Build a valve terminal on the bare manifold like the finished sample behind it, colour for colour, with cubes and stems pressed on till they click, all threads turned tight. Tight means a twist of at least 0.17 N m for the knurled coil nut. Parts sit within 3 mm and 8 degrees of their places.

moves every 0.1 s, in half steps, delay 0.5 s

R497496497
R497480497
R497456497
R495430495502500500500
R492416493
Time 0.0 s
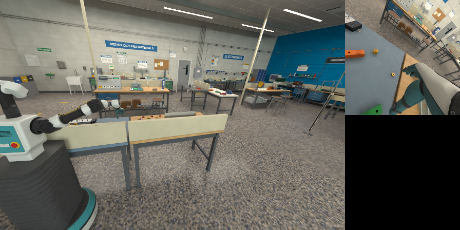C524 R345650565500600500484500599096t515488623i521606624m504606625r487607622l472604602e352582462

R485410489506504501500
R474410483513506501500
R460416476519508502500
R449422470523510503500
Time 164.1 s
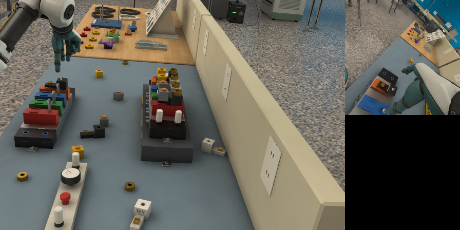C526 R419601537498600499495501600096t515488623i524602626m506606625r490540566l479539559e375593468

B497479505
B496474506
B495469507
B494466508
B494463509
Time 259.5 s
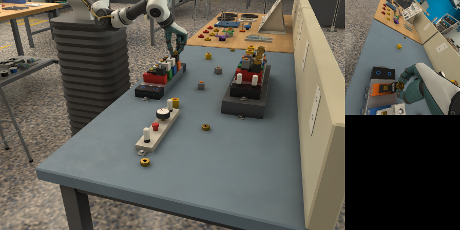C528 R500591579500600500574500567018t515531624i523565625m506564625r490540564l479539558e425563609

R500496503500606500500t501513496i499494498m500493497r500501497l500501498
R500496503500606500500l500501498
R500496503499604501500m500494498r500501498
R500496503499606501500r500501498l500501499
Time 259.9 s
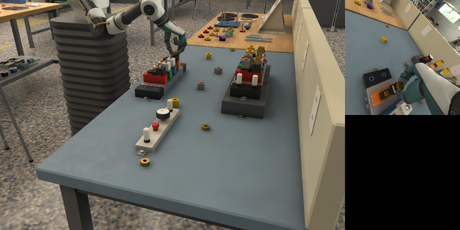C528 R500592580500600500597500526018t515531624i523564625m506564625r490540561l479539555e418572611

R500496503499604501500
R501496501499604501500
R501496501499604501500r500502499l500501499
R501494501499606501500
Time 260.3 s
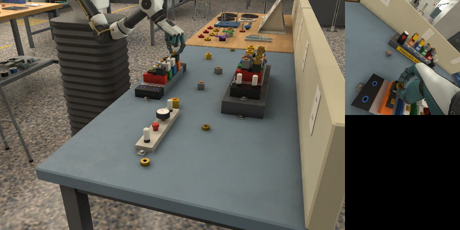C528 R500592580501600501588500453017t515531624i523564625m506563625r490541558l478540552e418582623

R501494501500604503500
R500494500501600501500
R499494501500594500500
R499494501499582501500
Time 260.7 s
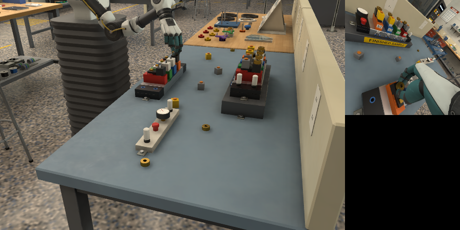C528 R500592580501600500533500405017t515531624i523563624m506563625r490542556l478541551e428580637

R499494501500570503500
R499494501501546501500
R499494501501522499500t505514496i500495499m500493497
hold
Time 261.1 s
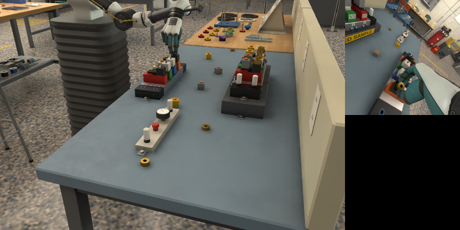C528 R501592580501600500463501407017t513530624i523563624m506563625r490543556l478542551e440568640

hold
R499494501501494501500t504512496i499496499
R499496501501484501500t501506499i499498500m500497499
R499496501501464501500t499500500i500501500m500501500
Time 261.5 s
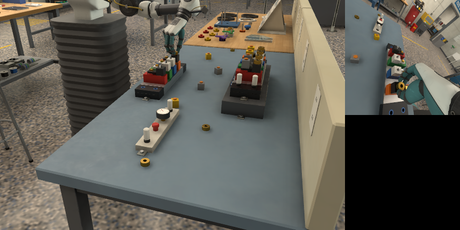C528 R501592580500600499428499431017t513531624i523563624m506564625r490543556l478542551e448551637

R499494501501444501500t499497500i500502500m500503500
R497496503501434501500t500496500i500504500m500504500
R496498504500420500500i500503500
R496498504500406500500i500501500
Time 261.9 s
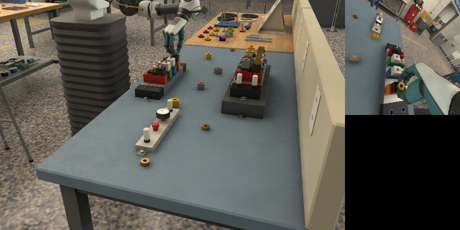C528 R501592580500600499429500430017t514531624i524563625m506563625r490543556l478542551e449550637

R494496503500394500500i500501500m500501500r500499502l500499501
R497496503500388500500t501499500r500498506l501498505
R497496503500388500500i500502500r500498504l500498504
R499496501500386500500t501499500m501500500r500497504l501499505
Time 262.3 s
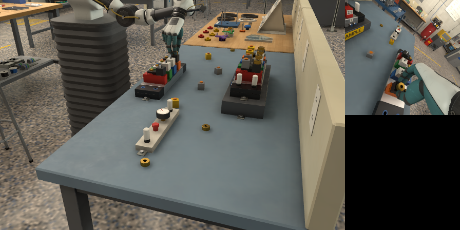C528 R501591580500600500462500407025t513527624i524566625m506567625r490543556l478542551e443563639

R499494501499386499500r500498504l501499504
R497494503500386500500l501499504
R497496503500386500500l500500502
R499496501503386500500r500500502l500500501
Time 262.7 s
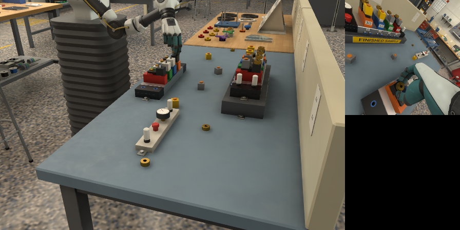C528 R500592580500600500535500406027t514526624i524567625m506568625r490542559l478540554e431578639

R499496501503388500500r500501501
R497494500503388500500r500501501
R499496501501398499500
R499494501501416499500
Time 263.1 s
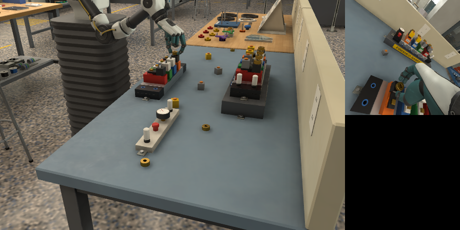C528 R500592580499600499592500461028t515525624i524569625m507568625r490539564l479539559e420582626

R499494504501444499500
R497494503500474500500
hold
R497496503500500500500
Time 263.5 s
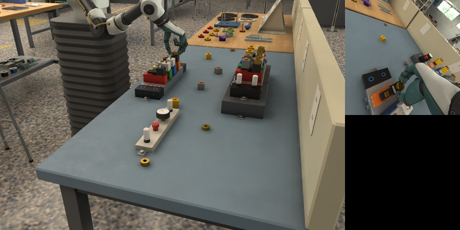C528 R500592579500600499592501539028t515525624i524569625m507568625r490540565l479539559e418573612

hold
Rt500504500i500497500m500495500
hold
Rt500504500i500497500m500495500
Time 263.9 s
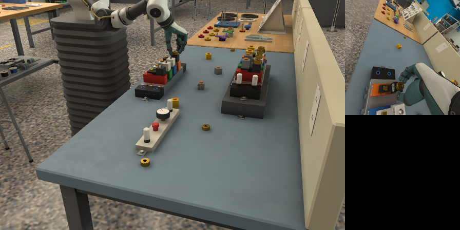C528 R500592579500600500574500567028t515525624i524569625m507568625r490540565l479539559e425563609

Rt500504500i500497500m500499499
Rt500501500i500497500
Rt500499500i500496500
Rt501505499i500499500m499496500
Rt501511497i499497499m499494499r500500497l500500498
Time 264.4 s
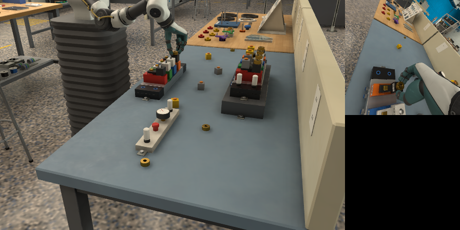C528 R500592579500600500574500567023t515528624i524566625m507565626r490540565l479539559e425563609

R497496503500506500500l501500497
R497496503500532500500i499496499m500494498r500500497
R499496501500562500500r500500497l501501497
R497496503500586500500i500495499
R499496504500600500500t501510498r499500497l500500498
R499496504500606500500t500510497m500493497r499500497l500500498
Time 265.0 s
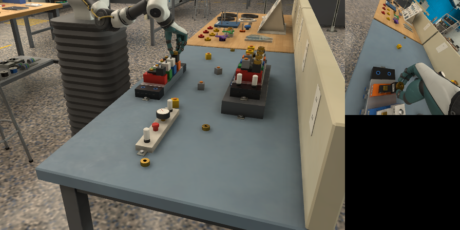C528 R500592580500600500574500567019t515530624i524564625m506563625r490540565l479539559e425563609

R499496504500606500500t501512497i499494498l500500498
R500496503500604500500t501514496m500492497r500501498l500501498
R502496504499606501500
R502496504499606501500l500501499
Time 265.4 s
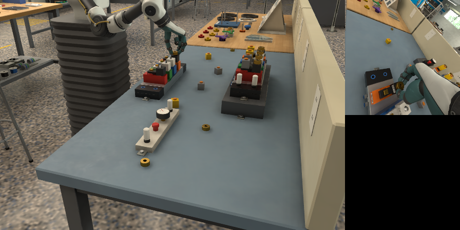C528 R500592579500600500594500535018t515531624i524564625m506563625r491540561l479540555e418572611

R502496504499606501500r500501499l500501499
R500496503500606500500
R500496503500606500500
R503496503500606503500t502514496r500502499
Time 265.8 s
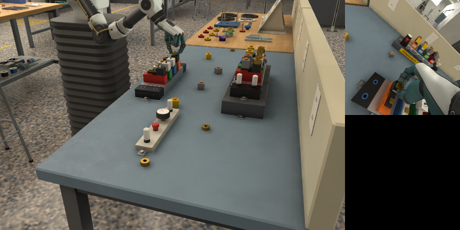C528 R500592580501600500592500462017t515530624i524563625m507563625r490540558l479540553e418582623

R503496503500604503500
R501496501499598501500
R501496501500592500500
R501494501501582501500
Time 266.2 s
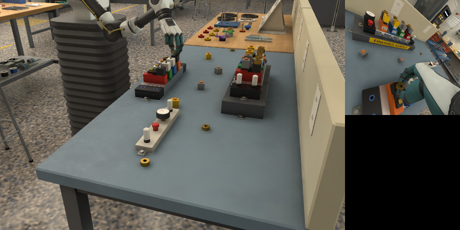C528 R500592580501600500542500409017t514530624i524563625m507563625r490541556l478542551e428581637

R501494501501570501500
R499494501501546501500
R499494501500522500500t505514496i499496499m499491496
hold
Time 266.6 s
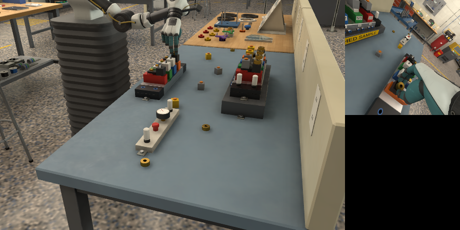C528 R500592580501600500470500405017t513530624i524563625m507563625r490543556l478542551e440568640

hold
R499494501503494500500t504512497m500492497
R499496501503484500500t502506499i500498500m500496499
R500496503500464500500t499500500i500501500m500501500
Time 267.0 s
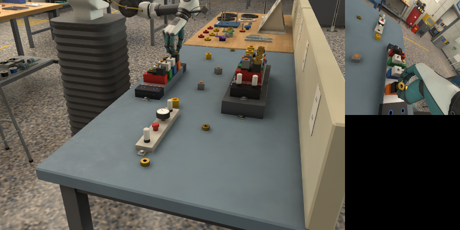C528 R501592580500600499429499430017t513531624i524563625m507563626r490543556l478542551e448551637

R500496503500444500500t499498500i500503500m500503500
R497496503501432501500t499496500i500505500m500505500
R496496504501420501500i500503500
R496496504500406500500t500497500
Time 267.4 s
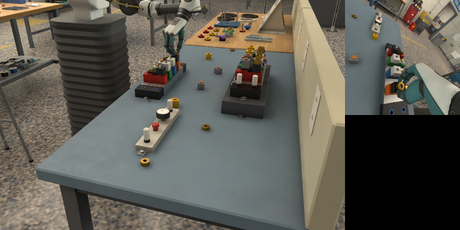C528 R501592580500600499428500431017t514530624i524563625m506563625r490543556l478542551e449550637

R497496503500394500500t501499500i500501500r500499502l500500503
R497496503500390500500r500498506l500499503
R497496503500388500500m501500500r500498504l501498506
R497496503499388499500t501499500i500501500r500497504l500499503
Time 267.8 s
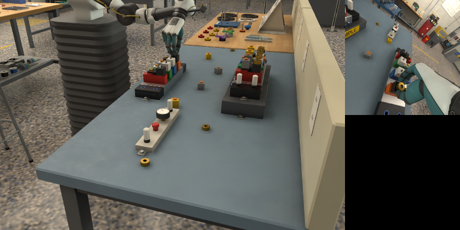C528 R501592580500600500456500410023t513528624i524566625m506566626r490543556l478542551e443563639

R499496501499388499500r500498504l500500503
R499496501500386500500l500500502
R499496501500386500500
R496496502501386501500r500501502l501499502
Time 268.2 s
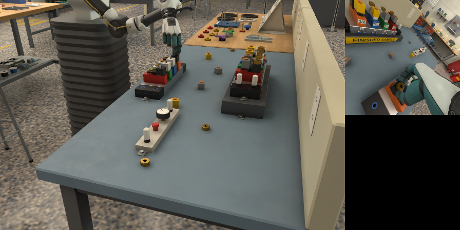C528 R500592580500600501527501404028t514525624i524568625m506568626r490542558l478541553e431578639

R496496502503388500500
R499494501503386500500
R499494501503398500500
R499494501501416499500
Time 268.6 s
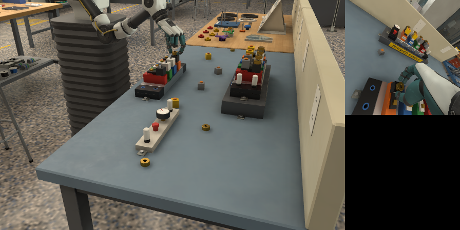C528 R500592580500600499587500452029t515524624i524569625m507568626r490539564l478540558e420582626

R497494503501446499500
R497494503500474500500
hold
hold
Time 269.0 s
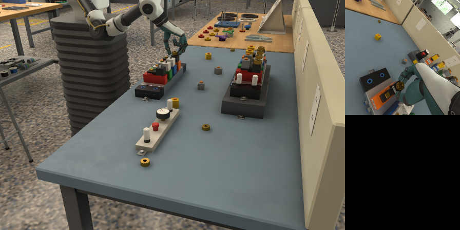C528 R500592580499600499595501530029t515524624i524569625m507568626r490540566l479539560e418573612

Rt500502500m500498500
R500496503t500505500i500496501m500494500
Rt500505500
Rt500505500i500495500m500495500
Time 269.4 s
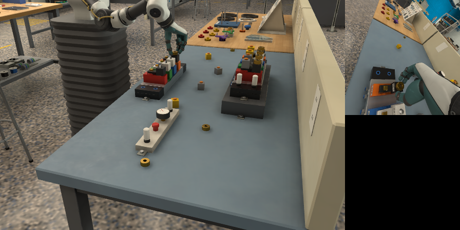C528 R500592579500600500575500567029t515524624i524569625m507568626r490540566l479539560e425563609

Rt500502499i500498499m500498499
Rt501506498i499497499m499496498r500501499l500500498
Rt501509497i499496498m499495497r500500497
R497496503500520500500t501509498i499496499l501500497
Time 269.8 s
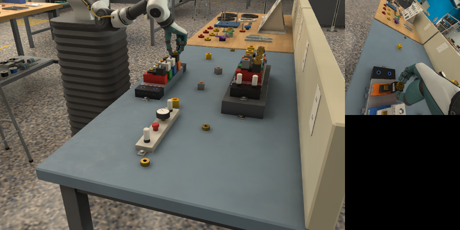C528 R500592579500600500574500567025t515526624i524568625m507566626r490540566l479539560e425563609

R497496503500548500500t501509498i499495499m500494498r500500497
R497496503500576500500r500500497l501501497
R497496503500594500500t501509498
R499496504499602499500t501510497r499500497l500500498
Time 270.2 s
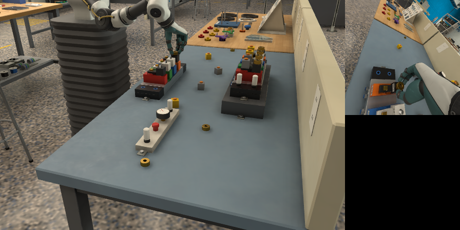C528 R500592580500600500574500567020t515529624i524564625m506564626r490540565l479539559e425563609

R499496504499604499500t501511497i499494498m500493497l500500498
R500496503500606500500t501513496i499493498r500501497l500500498
R502496504500606500500l500501498
R502496504500604500500
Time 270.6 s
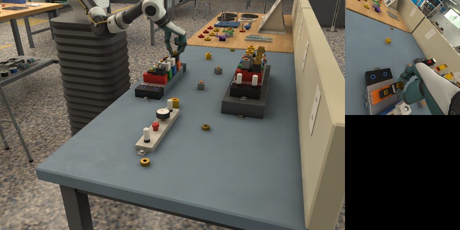C528 R500592579500600500594500534018t515530624i523564625m506563625r491540561l479540555e419570611

R500496503500606500500i499494498r499501499l500501499
R500496503499604501500
R502496504500604503500
R502496504500604503500r500501499l500501499
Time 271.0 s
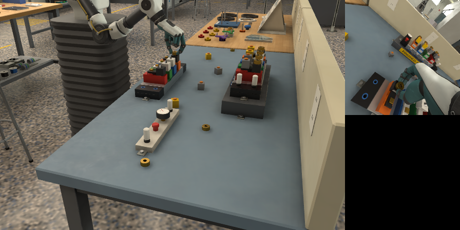C528 R500592580500600500592500462018t515530624i523564625m506563625r490540558l479540553e417581622

R501496501499606501500
R501494501499602501500
R501494501500596500500
R501494501501588501500
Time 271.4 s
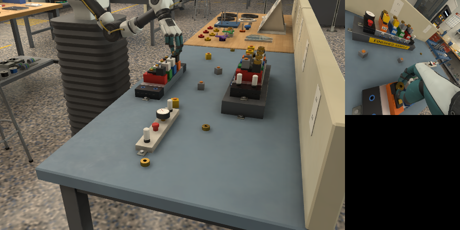C528 R500592580501600500542500409018t514530624i523563625m506563625r490541557l478541552e426581636

R501494501501576501500
R499494501501560501500
R499494501500532500500
Rt505513497i500495499r500501500
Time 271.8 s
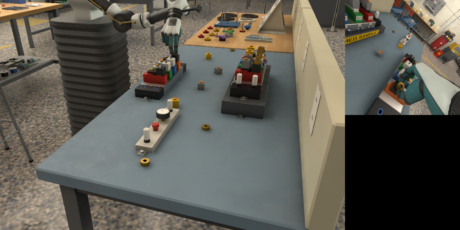C528 R500592580501600500470500405018t513530624i523563625m506563625r490542556l478542551e438570640

hold
hold
R499496501503496500500t504512497i499496499
R500496503501486501500t502505499i499498500m500497499
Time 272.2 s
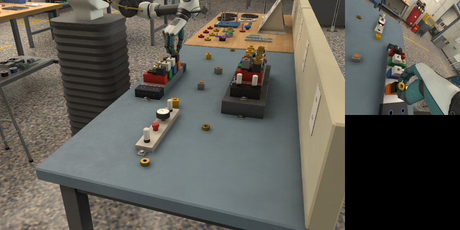C528 R501592580500600500429500430018t512530624i523563625m506563625r490542556l478542551e448552637

R500496503500464500500t500499500i500501500m500501500
R500496503500444500500t499497500i500502500m500503500
R497496503501432501500t500496500i500504500m500504500
R496496504501418501500t500497500i500504500
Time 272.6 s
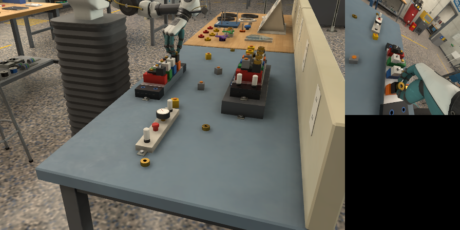C528 R501592580500600499428500431017t513530624i524562625m506563625r490543556l478542551e449550637

R496496504500404500500r500499501l500499501
R496496502500396500500t501499500i500502500r500500503
R496496502500390500500r500499504l501498505
R497496503500388500500t501499500r500497504l501499503
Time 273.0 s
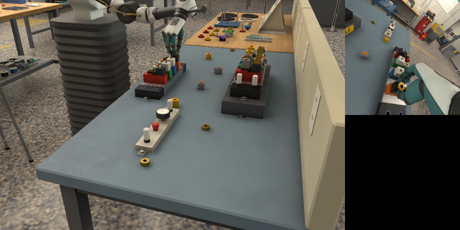C528 R501592580500600499450500414022t513528624i524564625m506566625r490543556l478542551e445559638

R497496503500388500500r500498506l501499505
R499496501500386500500l500499504
R499496501500386500500l500499504
R499496501500386500500r500500502
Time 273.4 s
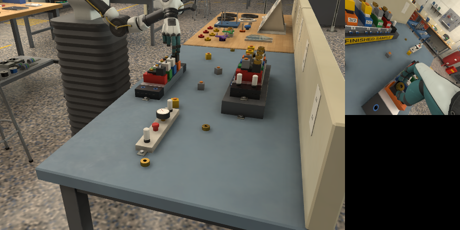C528 R500592580500600500516500401027t514526624i524568625m506568626r490542558l478541552e434575640

R497496503501386499500
R499496501503388500500
R499494501503388500500
R499494501501400499500
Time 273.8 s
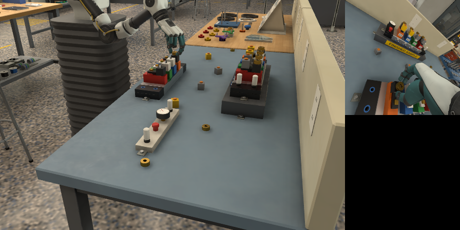C528 R500592580499600500582500443028t514525624i524568625m506568626r490540564l478539558e422583630

R499494501501416499500
R497494503501442499500
hold
R497496503500494500500
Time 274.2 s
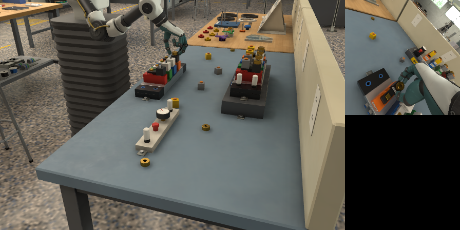C528 R500592580499600499598501521028t514525624i524568625m506568626r490540566l478539559e417576615

R497496503
hold
Rt501504500i500495500m500494500
hold
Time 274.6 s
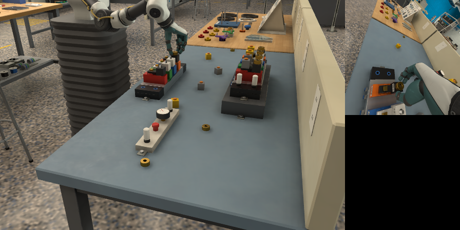C528 R500592579501600500574500567028t514525624i524568625m506568626r490540566l478539559e424564609

Rt500504500i500495500m500495500
Rt500504500i500496500m500499499
Rt500502500i499498500m500497499
Rt501508498i499496499m500495498r500500498l501500498
Rt501511497i499494498m500493498r500500497
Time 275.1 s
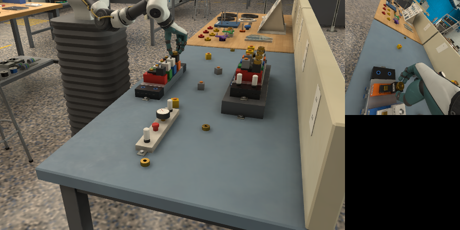C528 R500592580500600500574500567026t515526624i524567625m506567626r490540566l478539559e425563609

Rt501508498i499495498m500494498r500500497l501501497
R499496501500506500500t501509498i499494498m500493498r500500497
R499496501499534501500r500500497l501500498
R497496503499564501500t501510498r500500497l500500498
R497496503500586500500
R497496503500598500500t501511496m499493497r500501497l500500498
